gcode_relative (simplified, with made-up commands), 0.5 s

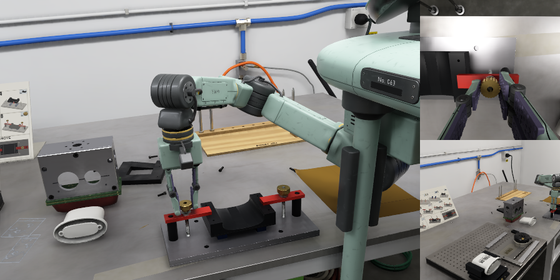R 263 455 106, 0 0 -100, 1 100 0, 28. Base. Camera -461 563 516, 91 -22 -35, -25 -97 -6

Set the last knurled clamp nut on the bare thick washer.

G91 G1 X-0.4 Y0.2 Z-0.5 A0.0 B0.0 C-27.5 S17.9
